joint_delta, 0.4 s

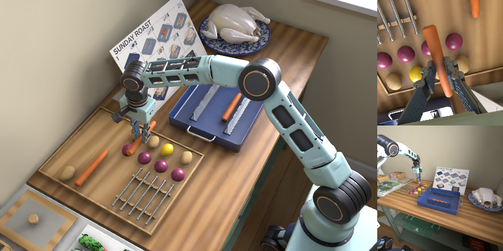R joints 19 51 35 67 -28 68 -76, 661 -11 106, 4 0 -100, 100 0 4, 20. Torso joints 352. Base. Camera 130 609 1148, 31 -55 -78, -87 -49 0

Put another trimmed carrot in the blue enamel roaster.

R604469498558517499413495 B500500500
